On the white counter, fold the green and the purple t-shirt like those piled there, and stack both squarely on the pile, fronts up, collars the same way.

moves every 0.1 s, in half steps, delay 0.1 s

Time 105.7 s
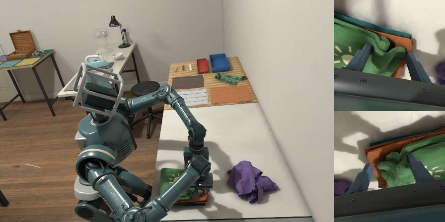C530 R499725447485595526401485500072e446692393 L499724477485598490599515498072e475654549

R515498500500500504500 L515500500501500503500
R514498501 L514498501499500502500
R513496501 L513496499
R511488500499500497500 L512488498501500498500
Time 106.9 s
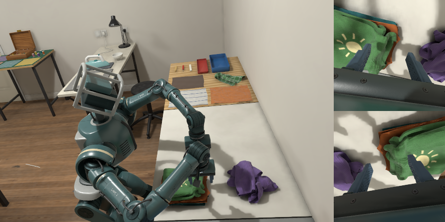C530 R504707447500597526400500501072e448685394 L505706477499599490600501499072e471644549

L500492500501500498500
L500500500
hold
hold
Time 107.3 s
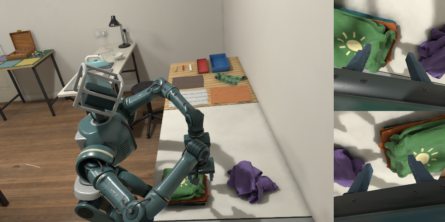C530 R504706447501597526400500501072e448684394 L505705477500599490600500499072e470643549

hold
R485504500501500498500 L485502500499500497500
R467508502500500496497 L467506502500500496497
R450508502500502494500 L450506502500500494500
R441508502499502491497 L441508502499500491500e481464516
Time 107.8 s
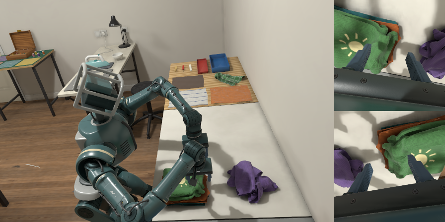C530 R500707447503597526400502502069e443685390 L500706477502599490600498499069e469640552

R433512501500500489500 L433512501500500489500e475458514
R428514502500500489500 L426512503500498489497e473460509
R428514502501502492500 L426512503499498491500e471462503
R428516503501502492497 L428514503499500491500e468464498
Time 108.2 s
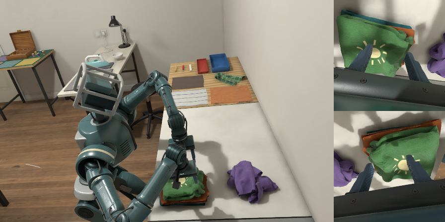C530 R486710448511596525401510503067e430686383 L486709478510599490599490500066e463631554

R432516503499500491500 L435516502501500492500e471470493
R439518502499500493500 L439518502500500494496e472474489
R452520500500500496500 L452518502500500496500
R465520501 L462520502
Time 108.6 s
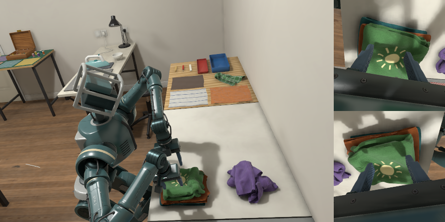C530 R472713448517595525401516503064e417684378 L472712478516598489599483500062e457626552

R474526500 L474524500
R483532500500500500497 L483530500500500500500
R487536499 L487536499
R490538498 L487540499
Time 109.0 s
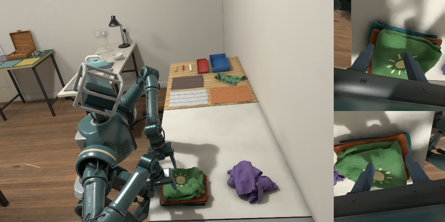C530 R467719449517595525402517503061e411684377 L467718479517598489598483500062e457626549

R492534499 L492536499e497504480
R494528500 L494528500
L497514501
R500506500
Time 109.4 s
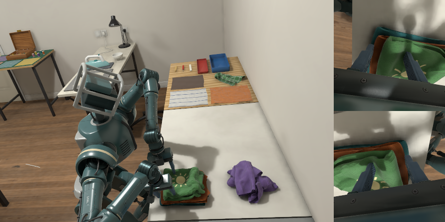C530 R465726448517595525402517503061e409684377 L465725478517598489599483500062e456627545

L500500500
R500500500
hold
hold
R504498501501500503500 L504498500501500503500
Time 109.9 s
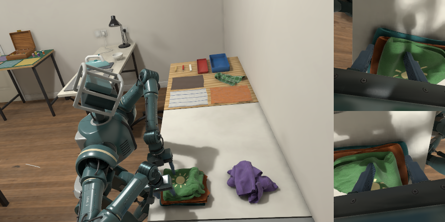C530 R465726448517595525402517503061e409684377 L465725478517598489599483500062e456627545

R509496504501500507500 L509498499501500507500
R512500503500498511500 L511500500500502511500
R510506502500498511500 L509504499500502511500
R506508500500500511500 L507506499499500508500
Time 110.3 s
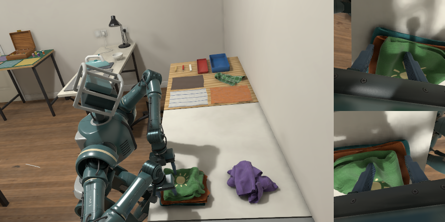C530 R467726449511596526401511502061e414686378 L467725478511599490599489499061e461630548

R504508500499500508500 L504508500499500508500
L504506501
R503506499 L502504501501500503500
hold
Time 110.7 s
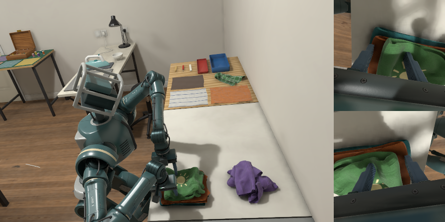C530 R467726449508596525400508502061e416687378 L468725478507599489600493499061e463632549

R503506499501500503500
hold
hold
R503506499500500500497 L504504500500500500496
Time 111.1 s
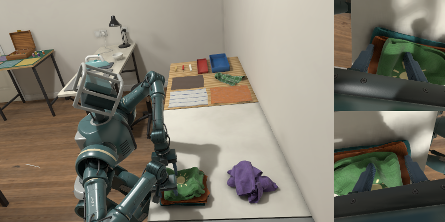C530 R467726449508596526400507502061e416687378 L468725478507599490600493499061e463633549

R504506500500500500492 L506504500500500500491
R504506500 L506504500
R503506499499500502494 L502504501499500502494
R503506499 L504504500
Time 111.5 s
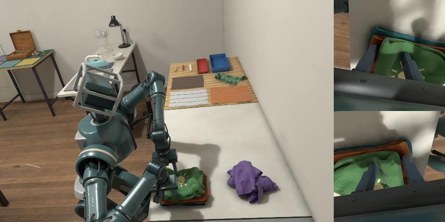C530 R469726449509596526400508502047e416687378 L469725478508599489600492499047e463633549

R502506501500500504493 L504504500501500503493
R504506500 L504504500
R504506500499500502495 L502506501500500500495
R504506500 L504506501500500500500
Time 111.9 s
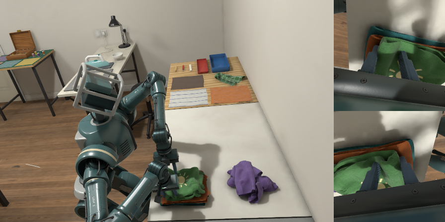C530 R470726449508596526400508502037e417688379 L470725478508599489600492499036e464633549

R503508499499500502494 L504506501501500503494
R504506500 L506504500
R504506500501500503494 L504506500499500502495
R506508500 L506506500500500500500
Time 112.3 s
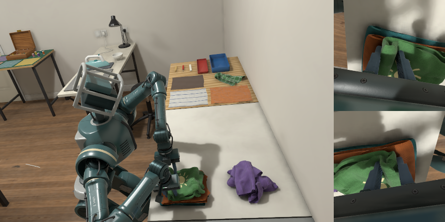C530 R471726449509596526400508503026e418688379 L471725478507599489600493499027e464634550

R504508500499500502495 L506506500502500501494
R504508500 L506506500
R506508500499500504490 L506506500500500500490
R507508499499500502490 L508506501500500500490
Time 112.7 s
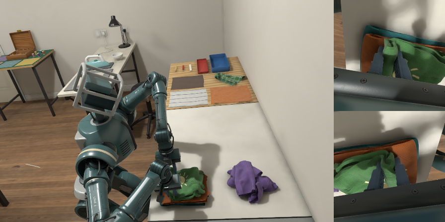C530 R472726449508596526400508503015e420688379 L472725478507599490600492499014e465634550

R504508500501500503493 L506506500499500502493
R504508500501500503493 L504506500500500500493
R503510499499500502494 L504508500500500500495
R501510498500500500494 L504508501502500501495
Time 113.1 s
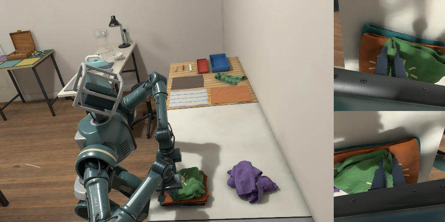C530 R473726449508596526400507503012e420689379 L473725478507599489600493499008e465635550

R501510498500500500494 L504506501
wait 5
R501510498499500502500
hold
hold
hold
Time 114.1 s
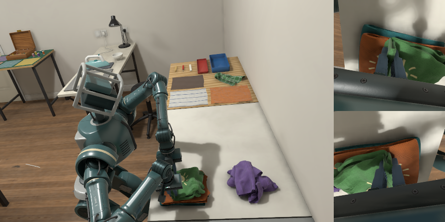C530 R473726449508596526400507502011e420689379 L473725478507599489600493499008e465635550

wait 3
R504498500 L504494500e494492500
R507484499 L508482501
R509470499 L511468500
R511458500 L511456500
R511450500 L513450501
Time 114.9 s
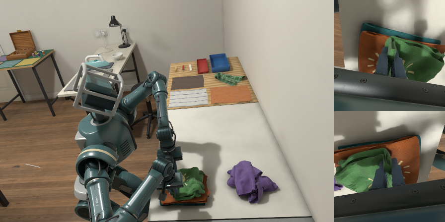C530 R474721449507596526400507502011e423688380 L475720478507599490600493499008e464633552

R513448499 L514448501e490484513
R515448500 L515448500
R517448500e525482508 L518448498
R522450500 L522452500
